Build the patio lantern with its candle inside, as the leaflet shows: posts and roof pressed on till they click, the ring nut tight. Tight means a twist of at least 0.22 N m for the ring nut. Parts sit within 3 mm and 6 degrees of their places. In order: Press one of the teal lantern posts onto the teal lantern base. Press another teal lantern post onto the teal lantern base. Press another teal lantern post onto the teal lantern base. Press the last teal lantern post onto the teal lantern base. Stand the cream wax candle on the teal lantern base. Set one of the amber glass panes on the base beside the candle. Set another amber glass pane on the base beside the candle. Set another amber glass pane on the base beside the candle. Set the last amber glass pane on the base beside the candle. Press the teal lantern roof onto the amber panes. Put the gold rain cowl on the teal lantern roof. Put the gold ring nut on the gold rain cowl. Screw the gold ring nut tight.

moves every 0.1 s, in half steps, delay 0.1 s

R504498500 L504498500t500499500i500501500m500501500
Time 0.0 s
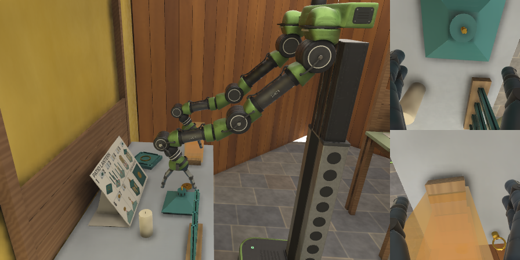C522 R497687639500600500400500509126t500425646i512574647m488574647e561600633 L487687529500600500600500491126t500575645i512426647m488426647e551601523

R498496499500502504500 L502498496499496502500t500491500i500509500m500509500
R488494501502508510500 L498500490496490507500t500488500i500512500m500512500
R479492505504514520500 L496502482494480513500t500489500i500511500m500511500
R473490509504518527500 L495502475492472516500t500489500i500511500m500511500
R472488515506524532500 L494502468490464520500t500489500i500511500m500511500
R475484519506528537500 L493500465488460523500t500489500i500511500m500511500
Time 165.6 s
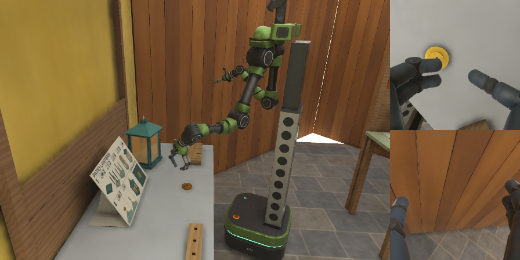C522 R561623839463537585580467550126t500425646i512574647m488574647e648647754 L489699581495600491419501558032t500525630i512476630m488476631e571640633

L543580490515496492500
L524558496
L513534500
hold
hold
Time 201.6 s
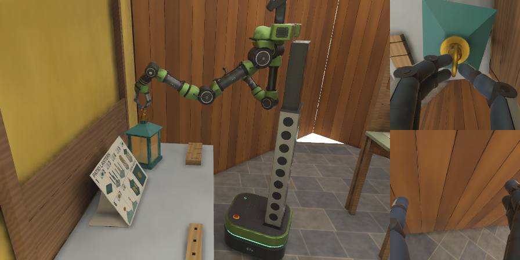C522 R561623840463537585580467550126t500425646i512574647m488574647e648647754 L427629650501600500404501527006t500512645i512489647m488489647e522609651

Lt500495500i500501500m500501500
Lt500493497i500506497m500506497
Lt500480488i500517491m500517491
Lt500470479i500526485m500527485
Lt500468477i500528484m500529484
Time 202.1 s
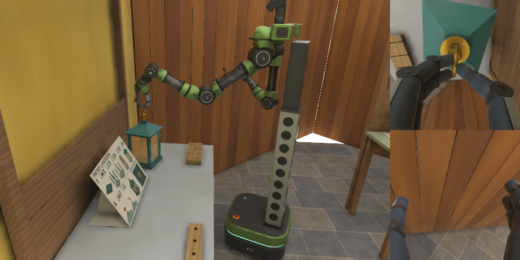C522 R561623840463537585580467550126t500425646i512574647m488574647e648647754 L427629650501600500404501527001t500509644i512491646m488491646e522609651

Lt500469478m500528484
L503494499
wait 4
L504494500499502502500
L504494500499512502500
L503494499499524502500
L503494499501536503500
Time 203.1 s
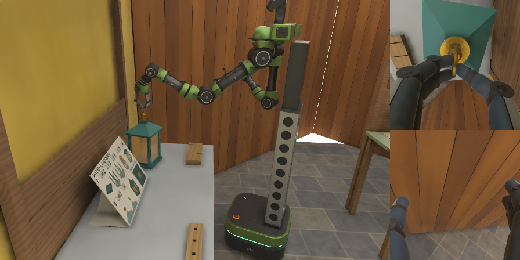C522 R561623840463537585580467550126t500425646i512574647m488574647e648647754 L427629650501600500405501530000t500508644i512491646m488491646e522609651

L503494499501544503500
L503494499502548501500
L503494499500550500500
L503494499500552500500
L503494499501552503500
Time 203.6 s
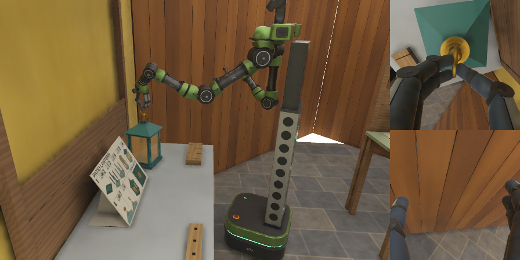C522 R561623840463537585580467550126t500425646i512574647m488574647e648647754 L427629650501600499418501557000t500508644i512491646m488491646e520606649

L503494499501552503500
L503494499502552501500
L503494499502550501500
L502494501502548501500
L502494501502538501500
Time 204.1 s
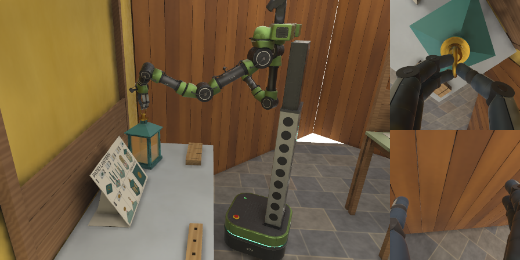C522 R561623840463537585580467550126t500425646i512574647m488574647e648647754 L427629650501600499441501581000t500509644i512490646m488493646e518602647

L502494501502530501500i500529484m500525486
L502494501502522501500
L503494499502518501500
L503494499499516502500t500469479i500530483
L502494501499516502500
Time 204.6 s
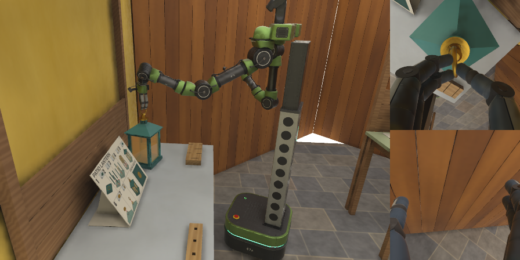C522 R561623840463537585580467550126t500425646i512574647m488574647e648647754 L427629650501600500456501590000t500509644i512490647m488493646e516599646

L502494501500516500500
L502494501502516501500
L502494501502516501500
L502494501502516501500
L502494501500516500500
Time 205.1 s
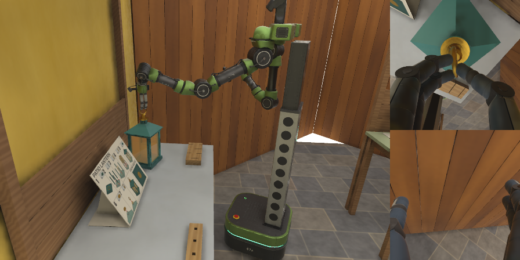C522 R561623839463537585580467550126t500425646i512574647m488574647e648647754 L427629650500600499465501594000t500509644i512489647m488494646e515597645

L502494501500514500500i500532482m500523487
L502494501502514501500
L502494501502514501500
L502494501502516501500
L502494501500516500500
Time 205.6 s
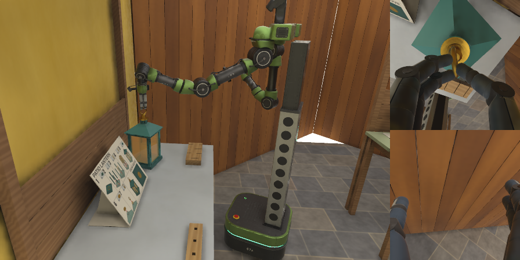C522 R561623840463537585580467550126t500425646i512574647m488574647e648647754 L427629650500600499473501596000t500509644i512489647m488494646e514595645

L502496501500516500500
L504498502500498500500
hold
Li500533481m500521488
hold
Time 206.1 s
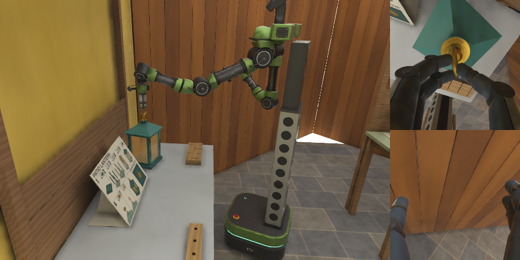C522 R561623840463537585580467550126t500425646i512574647m488574647e648647754 L427629650501600499475501597000t500509644i512489647m488494645e514595645

hold
L504496502502488501500t500477486i500524488m500515492
L504496502502474501500t500493497i500507497m500505498
L504496502502466501500t500501500i500499500m500499500
L504496502500464500500t500502500i500497500m500498500
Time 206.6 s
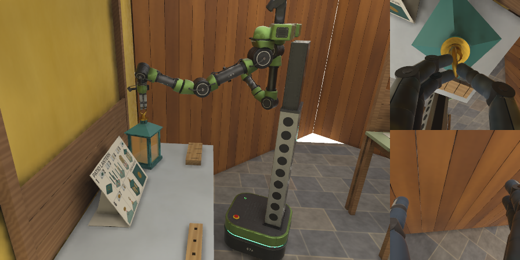C522 R561623839463537585580467550126t500425646i512574647m488574647e648647754 L427629650500600499467501594002t500510645i512489647m488493646e515597645

L504488502500472500500t500503499i500496500m500498499
L506476501500478500500t500504499i500495500m500496499
L516458499500482500500t500513501i500488500m500485500
L532444498500482500500t500521501i500482500m500477501
L563442496500480500500t500522501i500479500m500476501
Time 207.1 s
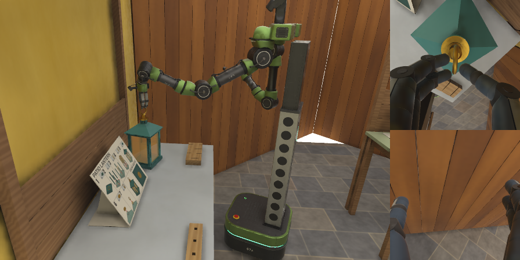C522 R561623840463537585580467550126t500425646i512574647m488574647e648647754 L428625650501600499451501587022t500520645i512480647m488483646e517600646

L592446495500480500500
L608456494500480500500t500508500
L608464494501482498500
L594472496501484498500i500499500
L573478497
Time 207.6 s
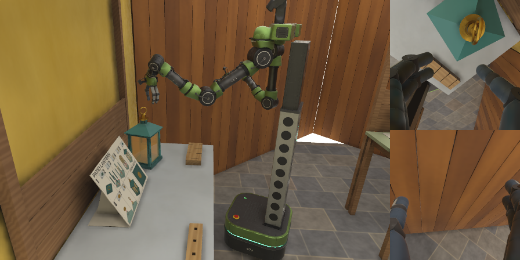C522 R561623839463537585580467550126t500425646i512574647m488574647e648647754 L444616649500600500440500580059t500539645i512462647m488463647e525612646

L548486497499492497500
hold
hold
hold
hold
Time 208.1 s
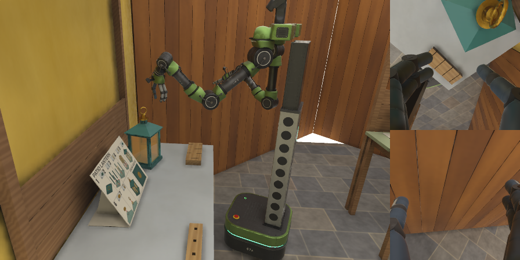C522 R561623840463537585580467550126t500425646i512574647m488574647e648647754 L452614648501600499436501577060t500539645i512462647m488463647e527614645

hold
hold
hold
hold
hold
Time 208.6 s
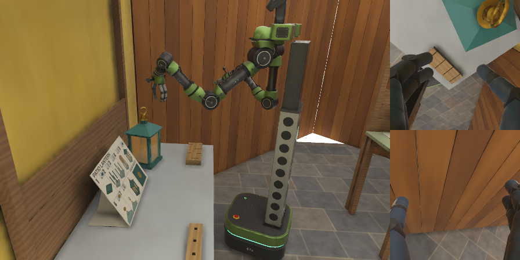C522 R561623840463537585580467550126t500425646i512574647m488574647e648647754 L452614648501600499436501577060t500539645i512462647m488463647e527614645

hold
hold
hold
hold
hold
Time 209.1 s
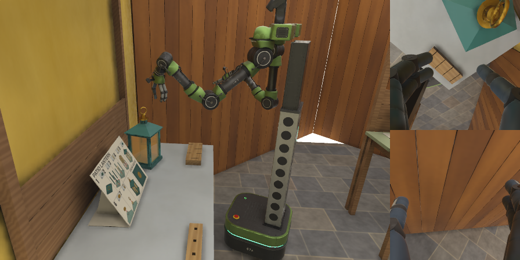C522 R561623840463537585580467550126t500425646i512574647m488574647e648647754 L452614648501600499436501577060t500539645i512462647m488463647e527614645

done
